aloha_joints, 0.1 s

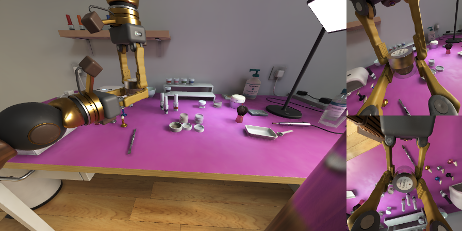R joints 145 -1 5 100 -3 -43 90, 480 -204 217, 0 1 -100, 99 13 0, 61. L joints 50 10 107 89 44 6 5, 480 -202 183, 34 -94 0, -94 -34 0, 51. Torso joints 436. Camera 157 -62 282, 65 -60 -47, -67 -74 1
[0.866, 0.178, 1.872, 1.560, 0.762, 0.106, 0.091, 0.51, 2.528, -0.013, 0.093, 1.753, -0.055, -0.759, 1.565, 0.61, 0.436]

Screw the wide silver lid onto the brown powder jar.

[0.865, 0.178, 1.873, 1.560, 0.762, 0.106, 0.091, 0.39, 2.520, 0.046, 0.148, 1.750, -0.170, -0.771, 1.327, 0.61, 0.436]
